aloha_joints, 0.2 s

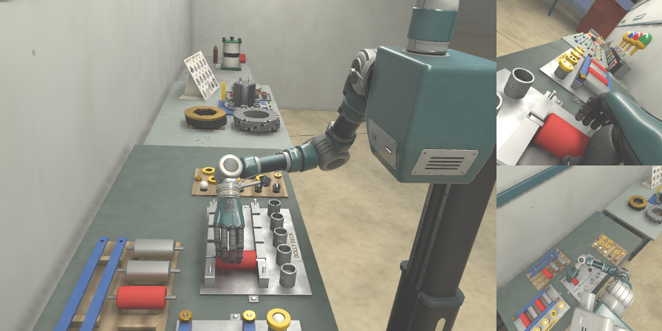R joints -1 37 -16 100 86 -75 -78, 365 -124 59, -3 26 -96, 1 96 26, 54, tips 15 12 124, 21 81 125, 4 81 125, -13 82 122, -27 84 109. Torso joints 872. Base. Camera 436 699 693, -10 -90 -42, -100 8 5
[-0.011, 0.642, -0.274, 1.746, 1.505, -1.314, -1.369, 0.57, 0.015, 0.012, 0.124, 0.021, 0.081, 0.125, 0.004, 0.081, 0.125, -0.013, 0.082, 0.122, -0.027, 0.084, 0.109, 0.872, 0.000, 0.000, 0.000]

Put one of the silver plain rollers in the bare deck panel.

[0.086, 0.644, -0.283, 1.761, 1.517, -1.363, -1.281, 0.62, 0.015, 0.009, 0.124, 0.021, 0.084, 0.125, 0.004, 0.084, 0.125, -0.013, 0.085, 0.122, -0.027, 0.087, 0.109, 0.872, 0.000, 0.000, 0.000]
